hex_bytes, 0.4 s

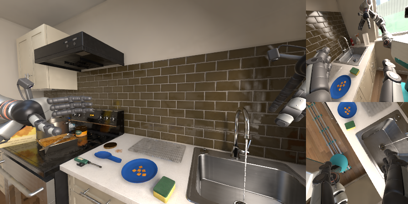R 301 41 246, -27 90 34, 77 0 63, 126, tips 0 -75 145, 23 74 147, 0 74 147, -23 74 147. L -236 56 324, 99 9 5, 2 35 -94, 126, tips 0 76 145, 23 -74 147, 0 -74 147, -23 -74 147. Base. Camera 1335, 0 6 100, 100 0 0

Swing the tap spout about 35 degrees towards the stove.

83891F8477AA8008B316580088D800800773800800773800800773800800800800800800800000800800800800800800800800800800800800800800800
